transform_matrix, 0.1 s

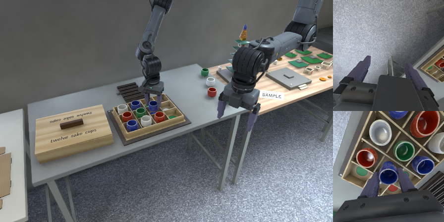R 316 -244 78, 0 0 -100, 34 -94 0, 50. L 414 207 268, 0 0 -100, 0 -100 0, 94. Base. Camera 1028 411 770, -62 -50 -61, -62 78 0
right matrix: 0.940 0.340 -0.001 0.316 0.340 -0.940 -0.004 -0.244 -0.003 0.004 -1.000 0.078; gripper: 0.050
left matrix: 1.000 0.000 0.000 0.414 0.000 -1.000 0.000 0.207 0.000 0.000 -1.000 0.268; gripper: 0.094
base: 0.000 0.000 0.000

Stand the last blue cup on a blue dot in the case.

right matrix: 0.941 0.339 0.001 0.316 0.339 -0.941 -0.004 -0.244 0.000 0.004 -1.000 0.063; gripper: 0.040
left matrix: 1.000 0.000 0.000 0.415 0.000 -1.000 0.000 0.207 0.000 0.000 -1.000 0.268
